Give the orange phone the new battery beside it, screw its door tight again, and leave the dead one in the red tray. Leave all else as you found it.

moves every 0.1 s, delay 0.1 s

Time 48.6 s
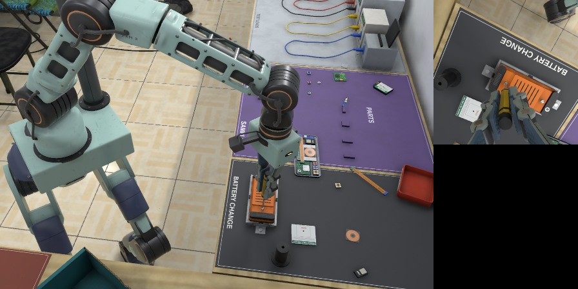C546 R525683399500600500461500592013e444585418

R500500500499555500500
R499499500499556500500
R499499500500555500500
R500500500500555500500
R500500499499556500500
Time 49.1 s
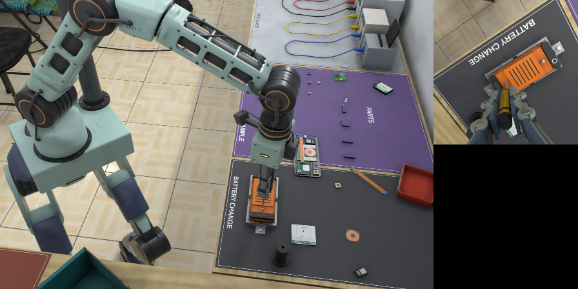C546 R525683399500600500550500586013e446584423

R499500500499555500500
R499500500499555499500
R500500500499555500500
R500500500500554500500
R500500500500555500500
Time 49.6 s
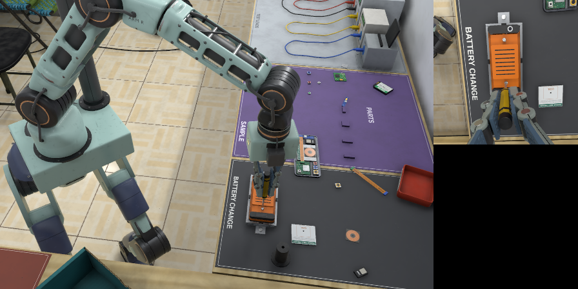C546 R525683398500600500600500500013e448584429

R499500501499555500500
R500500501499555500500
R500500501499555500500
R500500500500555500500e506503515
R500500500500554500500
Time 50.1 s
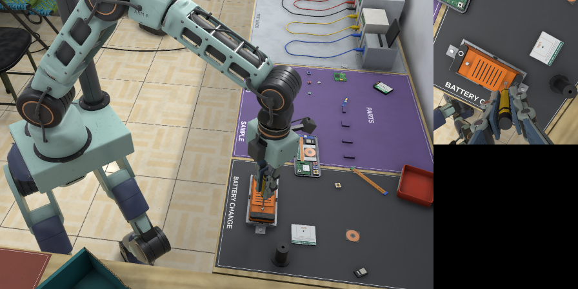C546 R525683399500600500551500414013e450585435

R500500500499553500500
R500500500499541500500
R500500501500528500500
R500500500500515500500
hold
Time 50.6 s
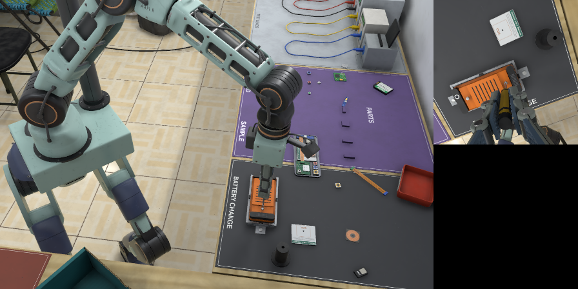C546 R525683399500600500469500405013e452586441

hold
R500502500
R500503500
R500504500
R500503500
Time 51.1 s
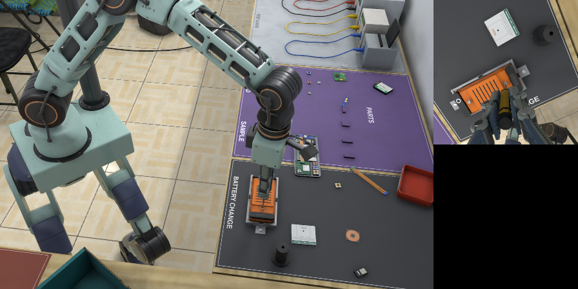C546 R525684399500600500467500405013e453587441

R500502500
hold
hold
R500501500500491500500
R500501500500479500500
R500501499500464500500
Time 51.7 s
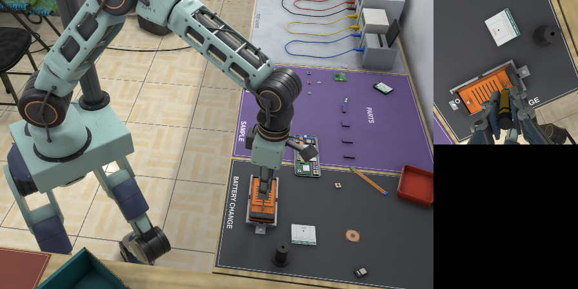C546 R525684399500600500476500403013e452586440

R500501499501453500500
R500501499501448500500
R500501500500446500500
R500501500500446500500
R500501500501445500500
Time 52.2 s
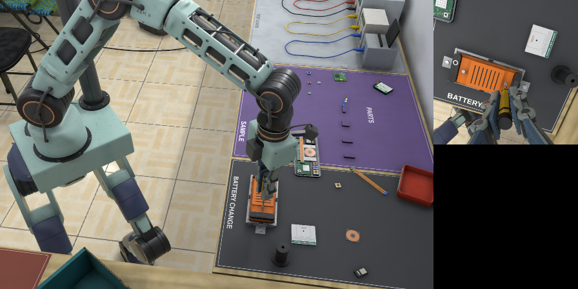C546 R525684399500600500553500415013e450585435

R500501499501445501500
R500501500500447501500
R500501500500446500500
R500501500501445500500
R500501500501446501500
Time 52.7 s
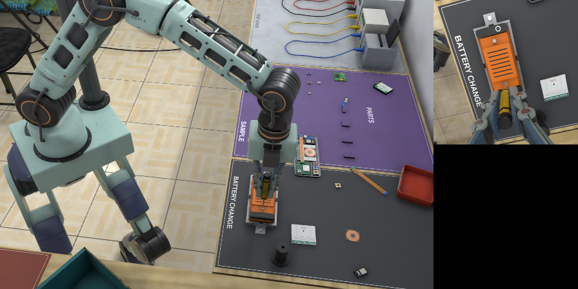C546 R525684398501600499599500511013e447584428

R501501500501446501500
R500501500501446500500
R500501500501446500500
R500501500500447500500
R500501500500446501500
